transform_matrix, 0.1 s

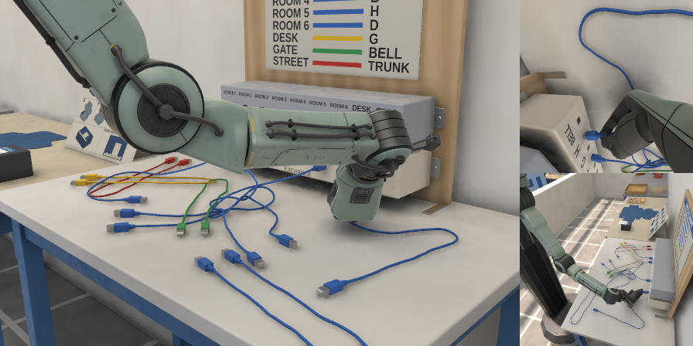R 738 119 64, 48 87 -4, -8 0 -100, 0, tips 14 51 146, 23 58 149, 8 53 77, -14 50 69. Base. Camera 50 -609 366, 53 80 -27, 83 -56 -2
matrix: 0.872 -0.081 0.483 0.738 -0.484 0.003 0.875 0.119 -0.073 -0.997 -0.036 0.064; gripper: 0.000; thumb: 0.014 0.051 0.146; index: 0.023 0.058 0.149; middle: 0.008 0.053 0.077; ring: -0.014 0.050 0.069
base: 0.000 0.000 0.000

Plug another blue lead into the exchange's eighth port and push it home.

matrix: 0.870 -0.104 0.482 0.740 -0.484 0.000 0.875 0.120 -0.090 -0.995 -0.051 0.067; thumb: 0.024 0.082 0.130; index: 0.030 0.025 0.129; middle: 0.008 0.053 0.076; ring: -0.014 0.051 0.068
